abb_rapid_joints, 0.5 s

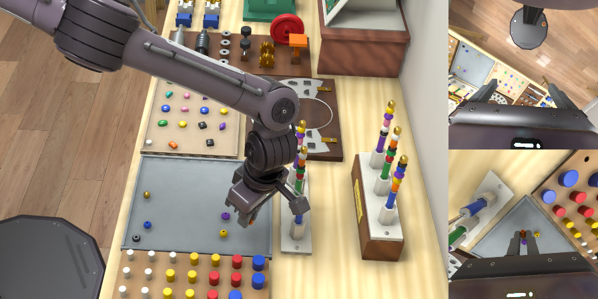R joints 86 61 -126 56 -58 29 -21, 452 -532 48, -7 17 -98, -92 -38 -1, 12. L joints 155 7 -109 116 -46 53 -150, 305 -53 413, 0 0 -100, 0 100 0, 110. Torso joints 857. Base. Camera 85 -1170 922, 32 65 -69, 90 -43 2
T_ROB_R: MoveAbsJ [85.6,60.6,-125.9,56.4,-57.8,28.7,-21.4], vmax, fine, tool0;
T_ROB_R: g_MoveTo 12.2;
T_ROB_L: MoveAbsJ [155.1,6.9,-108.6,115.9,-46.0,52.8,-150.2], vmax, fine, tool0;
T_ROB_L: g_MoveTo 110.0;
Set_torso [856.8];
Set_base [0.0,0.0,0.0];

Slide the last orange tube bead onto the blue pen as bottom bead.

T_ROB_R: MoveAbsJ [96.0,70.7,-124.4,79.7,-59.6,-2.4,-13.6], vmax, fine, tool0;
T_ROB_R: g_MoveTo 8.7;
T_ROB_L: MoveAbsJ [155.1,6.9,-108.7,115.8,-46.0,52.8,-150.3], vmax, fine, tool0;
Set_base [-0.1,0.0,0.0];
